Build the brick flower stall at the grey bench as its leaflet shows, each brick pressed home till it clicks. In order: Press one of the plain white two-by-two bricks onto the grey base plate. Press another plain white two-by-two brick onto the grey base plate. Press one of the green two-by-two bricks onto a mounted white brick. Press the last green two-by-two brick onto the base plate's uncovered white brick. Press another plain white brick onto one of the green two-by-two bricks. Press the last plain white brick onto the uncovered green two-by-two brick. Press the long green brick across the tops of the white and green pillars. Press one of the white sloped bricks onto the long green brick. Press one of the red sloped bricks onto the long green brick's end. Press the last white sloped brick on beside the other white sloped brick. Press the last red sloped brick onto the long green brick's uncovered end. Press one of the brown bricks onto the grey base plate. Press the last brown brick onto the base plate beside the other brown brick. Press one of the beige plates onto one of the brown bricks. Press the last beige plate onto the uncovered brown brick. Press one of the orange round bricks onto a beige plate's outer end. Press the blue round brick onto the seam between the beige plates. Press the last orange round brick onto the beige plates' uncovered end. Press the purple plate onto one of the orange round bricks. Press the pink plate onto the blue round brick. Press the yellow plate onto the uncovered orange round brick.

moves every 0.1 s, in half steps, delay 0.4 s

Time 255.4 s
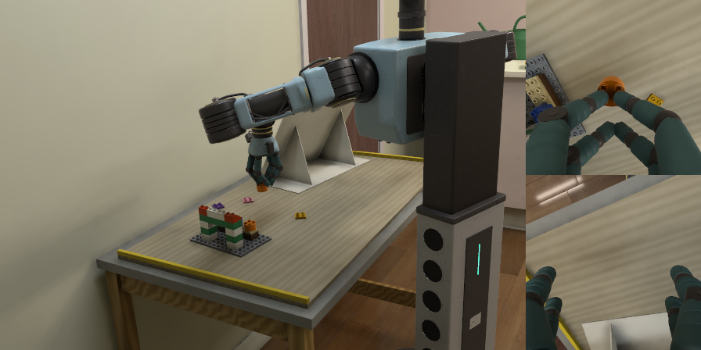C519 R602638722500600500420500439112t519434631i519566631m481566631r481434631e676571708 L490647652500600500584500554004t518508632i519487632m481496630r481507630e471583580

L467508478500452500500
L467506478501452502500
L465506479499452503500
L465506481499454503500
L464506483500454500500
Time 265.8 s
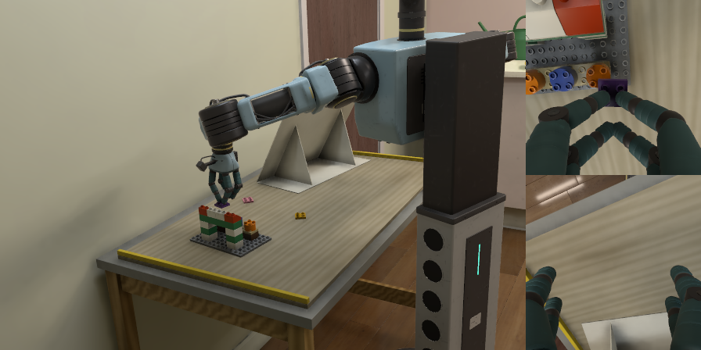C519 R602638722500600500420500439112t519434631i519566631m481566631r481434631e676571708 L463654641499600500428499570005t519510631i519489632m481495630r481505630e472581567

hold
hold
L502508499
L504516501500498500500
L501516502
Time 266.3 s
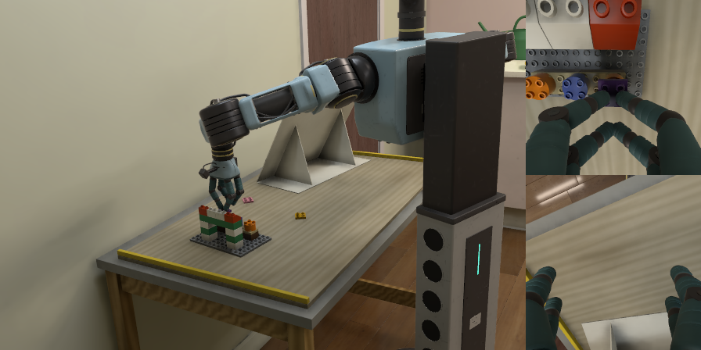C519 R602638722500600500420500439112t519434631i519566631m481566631r481434631e676571708 L463657637500600500423500563005t519510631i519489632m481495630r481505630e473581564

L497510503
L494506502
L496504499
L501502496
L505500496
L505506496
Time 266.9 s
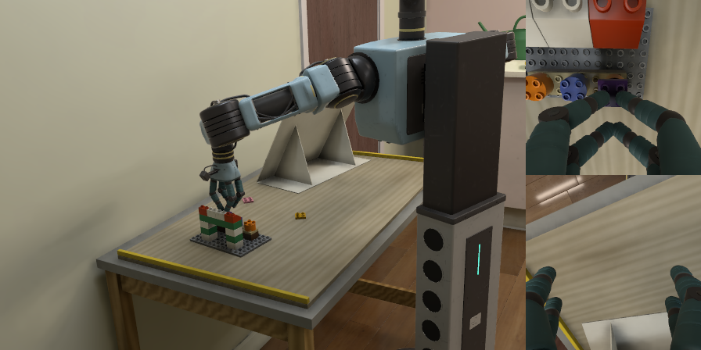C519 R602638722500600500420500439112t519434631i519566631m481566631r481434631e676571708 L464658638500600500422500562005t519510631i519489632m481495630r481505630e473582565

L503514497
L503520497
L503524497500500500500
L503522497e498500507
L503524497
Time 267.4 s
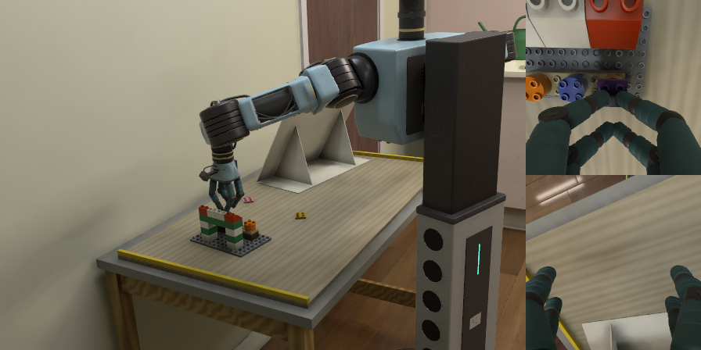C519 R602638722500600500420500439112t519434631i519566631m481566631r481434631e676571708 L463659638500600500422500562005t518509631i519489632m481495630r481505630e473582565

hold
hold
hold
L501514497i500522489m500517490r500483490
L499508498t500489495i500516493m500511494r500489494
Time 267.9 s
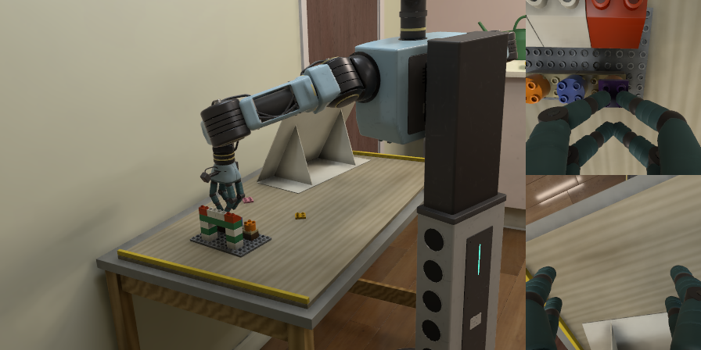C519 R602638722500600500420500439112t519434631i519566631m481566631r481434631e676571708 L463660638499600500422499563005t518510631i519489631m481495630r481505630e473582566

L499502498t500498499i500504498m500499499r500501499
L499498498t500505500i500496500m500490501r500509501
L499488498t500506500i500495500m500490501r500510501
L501476502502502499500t500507500i500494500
L506468517502508499500t500503500
